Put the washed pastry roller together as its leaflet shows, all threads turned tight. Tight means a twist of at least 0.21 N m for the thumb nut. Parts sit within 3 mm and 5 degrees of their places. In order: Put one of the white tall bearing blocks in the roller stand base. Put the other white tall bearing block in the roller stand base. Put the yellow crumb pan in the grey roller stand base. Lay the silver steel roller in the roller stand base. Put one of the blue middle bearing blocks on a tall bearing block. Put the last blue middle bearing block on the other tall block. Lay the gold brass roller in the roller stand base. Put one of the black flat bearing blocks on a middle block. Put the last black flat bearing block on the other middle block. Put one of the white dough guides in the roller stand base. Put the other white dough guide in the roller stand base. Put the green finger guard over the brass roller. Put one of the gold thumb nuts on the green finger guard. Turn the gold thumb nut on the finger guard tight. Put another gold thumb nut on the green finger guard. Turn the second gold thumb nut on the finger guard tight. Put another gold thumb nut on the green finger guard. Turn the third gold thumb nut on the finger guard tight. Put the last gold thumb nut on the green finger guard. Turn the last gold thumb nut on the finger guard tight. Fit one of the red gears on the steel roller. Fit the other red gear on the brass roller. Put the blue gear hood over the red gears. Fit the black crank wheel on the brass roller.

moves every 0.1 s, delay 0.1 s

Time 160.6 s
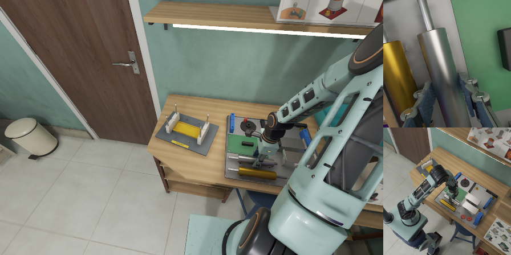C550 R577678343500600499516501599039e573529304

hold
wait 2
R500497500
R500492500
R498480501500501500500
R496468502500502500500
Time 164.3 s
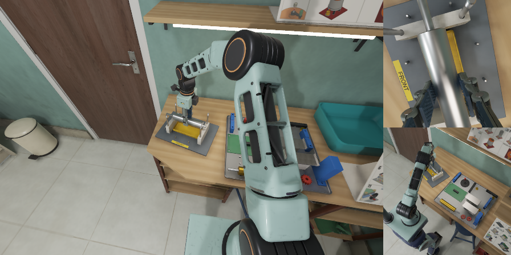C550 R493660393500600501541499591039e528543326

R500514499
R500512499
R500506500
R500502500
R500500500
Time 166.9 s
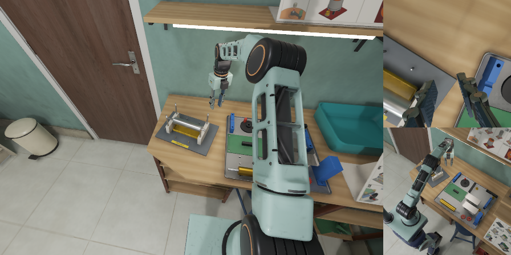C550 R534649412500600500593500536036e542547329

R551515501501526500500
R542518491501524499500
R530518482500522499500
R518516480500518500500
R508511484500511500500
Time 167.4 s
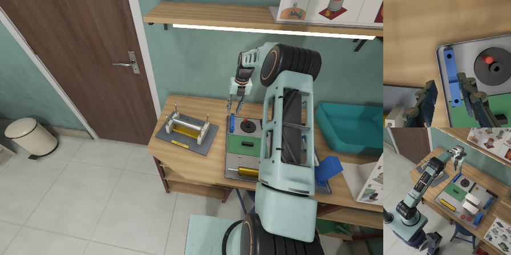C550 R557658408500600500600500490036e551550330

R503506490500506499500
R500502496
hold
hold
R500504500
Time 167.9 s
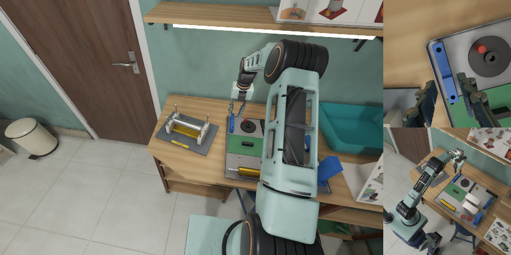C550 R558660405501600500598500483036e551547328

R499508501500499500500
R499514501
R499519501500499500500
R500522501
R500520501
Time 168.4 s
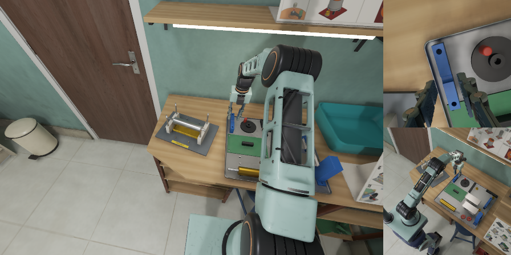C550 R558667405501600500599499484036e551550330

R500517500
R500514500
R500510500
R500505500
R500502500
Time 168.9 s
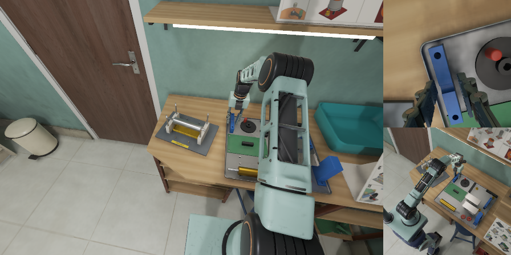C550 R558675405501600500599499484036e552556332

hold
hold
R500500500500500500474
hold
hold
hold
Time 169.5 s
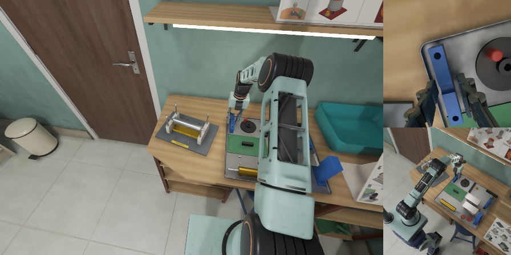C550 R558675405501600500599499484028e552556332

hold
hold
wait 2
R500497500
R500493499
R499483496
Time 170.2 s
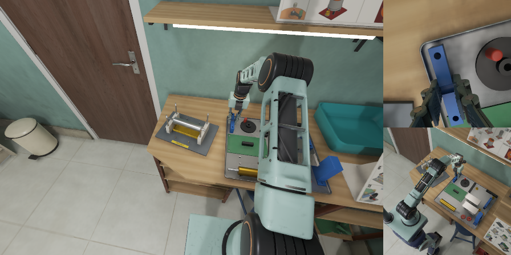C550 R558675405501600500599499484019e551556332

R497473492500501500500
R492462487500502500500
R487456482499503500500
R480452480499503500500
R472452481499503500500
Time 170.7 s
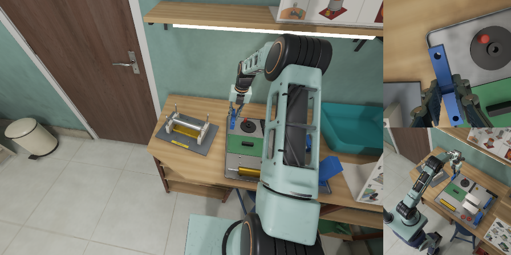C550 R555659400501600501598499481019e549542325

R464456485499504500500
R458461489499504500500
R452466493499503500500
R449471497499503500500
R445477502499504500500
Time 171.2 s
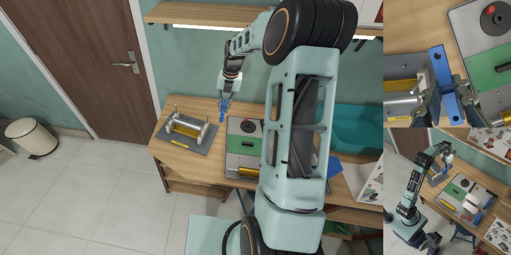C550 R535636392501600501597499475019e539526313

R443483505499504501500
R443489507500504501500
R442492509500504500500
R442496511500503500500
R442500513500503501500
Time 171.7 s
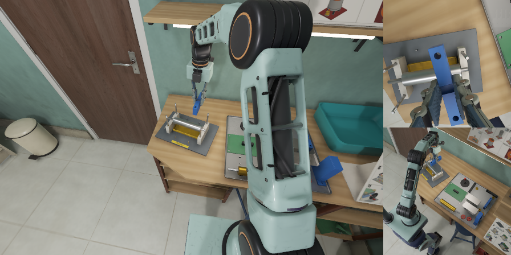C550 R503627395501600499595499467019e524529315

R442505515501504501500
R445509516501504500500
R452513514501503500500
R460515512500502501500
R473513509500502501500
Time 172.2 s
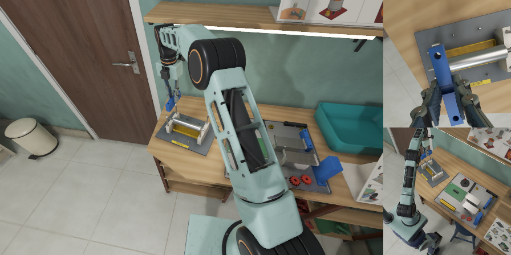C550 R473630402501600500592498461019e508546323

R484510506
R494504502
R498501500
hold
hold
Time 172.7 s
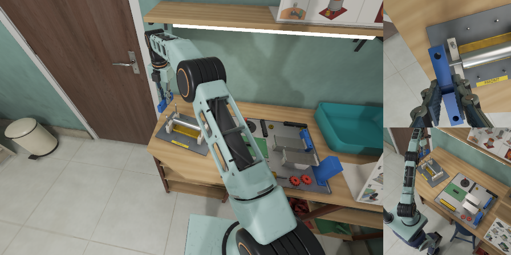C550 R465635405501600500592499460019e502555327

R504501498
R508502496501500500500
R513504494
R515505493501500500500
R511507495
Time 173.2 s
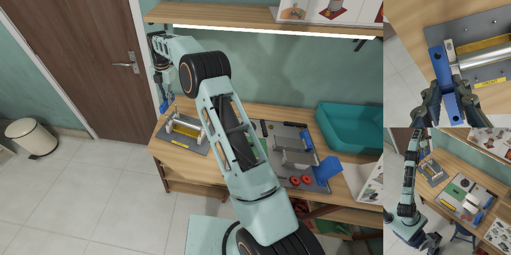C550 R468636404501600501592500460019e505550325

R504507498
R500506500
R500506499
R500504499
R500502500
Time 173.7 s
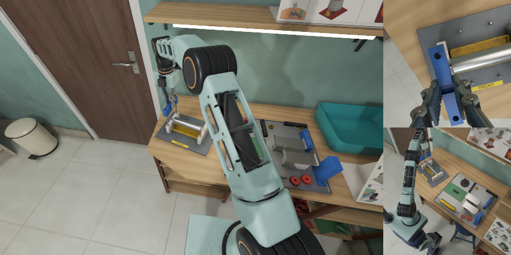C550 R471640402501600501592500460019e506548324

hold
R500500500
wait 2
R500500500
R500501500
R500504500
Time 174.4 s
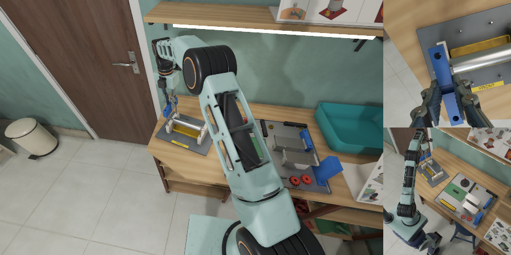C550 R471640402501600501592500460019e506548324

R500508500500500499500
R500514500
R500520500
R500528500
R500535501
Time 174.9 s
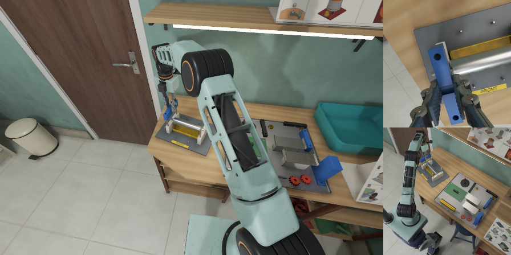C550 R471647403502600501592499460020e505550326

R500528500
R500519500
R500513500
R500507500
hold
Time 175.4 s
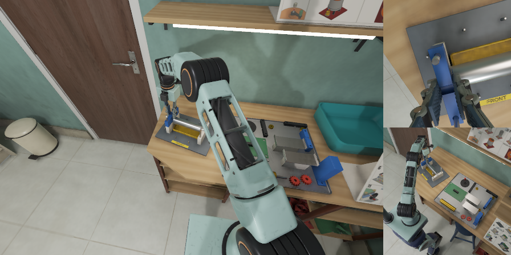C550 R471659402501600500592499460020e504556328

hold
R500502500500501500510
hold
hold
hold
R500498500
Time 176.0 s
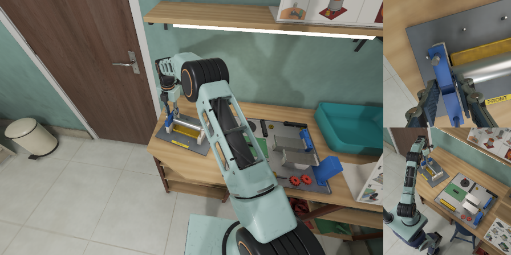C550 R471659402501600500591499459030e505556328

R500496500
R501490500
R502481499
R507473499501499500500
R515467498e514476492
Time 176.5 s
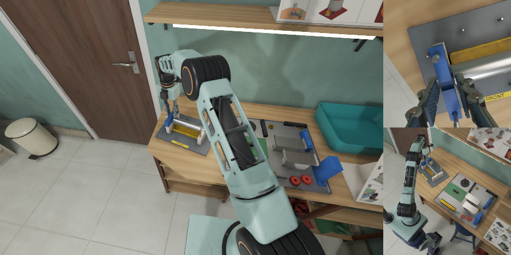C550 R471655402501600501591499459030e505554327

R527465495501498499506
R540468493
R549475491501498500500
R554483492501497500500
R557489491
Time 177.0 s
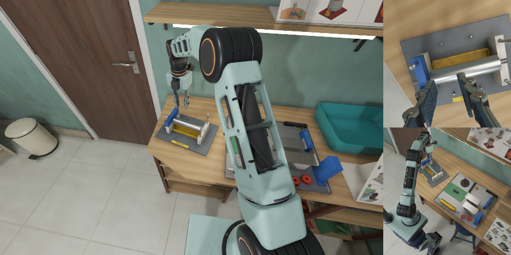C550 R488638399501600504593500462036e516536320

R557493490500498499500
R558496490501498499500
R559498491501498499500
R559499491501498499500
R558501491501498499500
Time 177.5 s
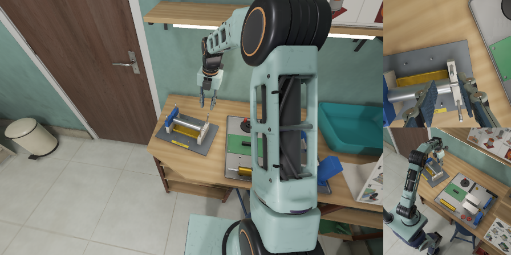C550 R521634394502600506594500466036e532525312

R559502490501498499500
R558503490501497499500
R560505490
R559505491501498499500
R559506491501498499500
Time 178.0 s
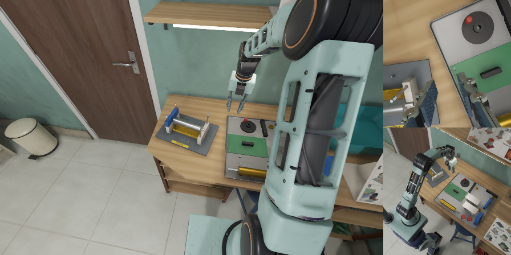C550 R553636389503600508595500470036e545522307

R558506491501498499500
R558508491501498500500
R559509490502498499500
R559509490502498499500
R558509491501498499500
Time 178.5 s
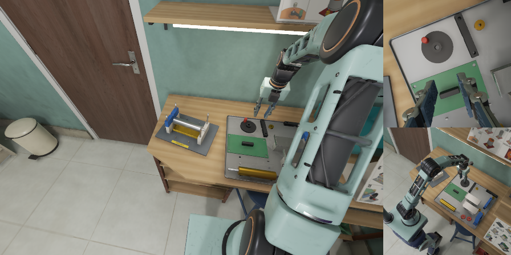C550 R585640384503599510597500474036e560524305

R559510491501498499500e533513497
R558511491502498499500
R559512490502498499500
R558513491501498499500
R558515491501498499500
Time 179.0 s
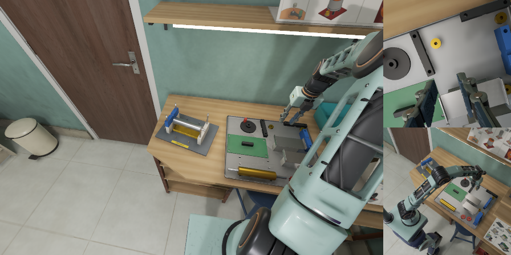C550 R617645379503599513598500478036e577531304

R556517491502498499500
R552518491502498499500
R545519493502498499500
R534517495
R521512497501499498500
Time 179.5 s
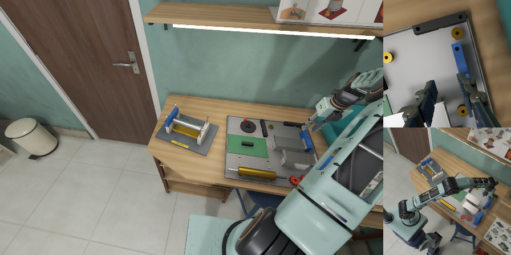C550 R647655374503599515598500483036e594546303

R511507499
hold
hold
hold
hold
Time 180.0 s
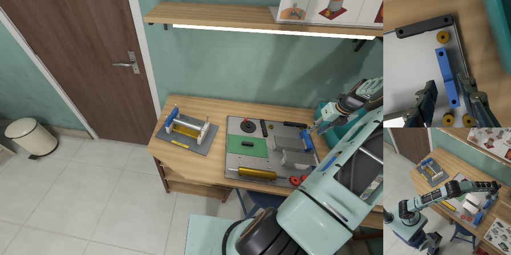C550 R653659373504599516599498484036e597551303

hold
R500504501
R500508501
R500515501500500501500
R501521500
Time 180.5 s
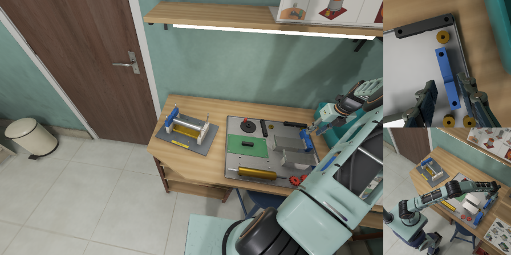C550 R653661373504599516599498484036e597552303

R501523500
R500521500
R500518501
R500516500
R500511500
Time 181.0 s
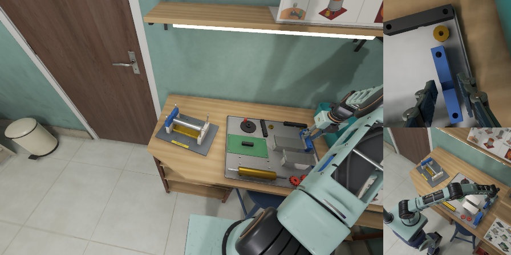C550 R653672373503599516599499484036e600559305

R500506500
hold
R500500500
R500499500500500500474
hold
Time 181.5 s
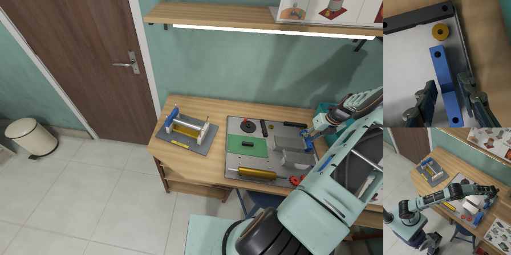C550 R653675373504599516599499484036e600560306

R500500500
hold
hold
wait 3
R500498500
R500494500
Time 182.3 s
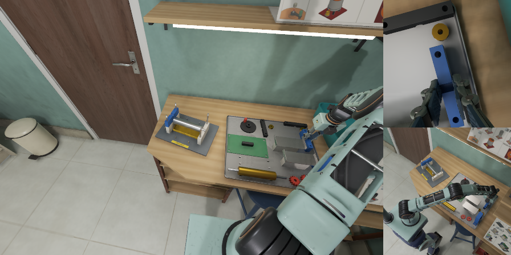C550 R653674373504599516599499484019e600560306

R500484500
R498474500500501500500
R494462500
R489454500500502501500
R481450500499502501500
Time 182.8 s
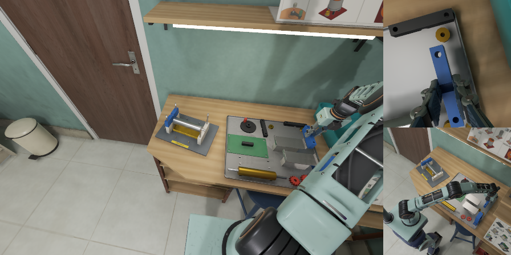C550 R652664373504599516598499483019e597553304

R474451500499502500500
R465454500500503500500
R457460499500503501500
R452467500499502501500
R448472500499502501500
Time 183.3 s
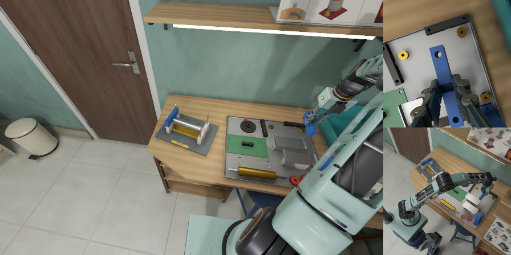C550 R636638373505599516597499477019e584532298

R445478500499503501500
R443482500499503501500
R442486501499502500500
R443489501499502500500
R442492501500503501500
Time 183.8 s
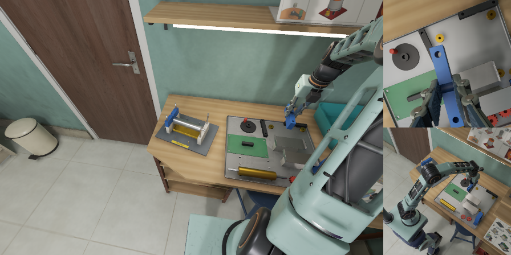C550 R606627373505599515596499473019e565517293

R441495501500503501500
R441497501500503501500
R440499502500503501500
R442501503500502500500
R441503503499502500500
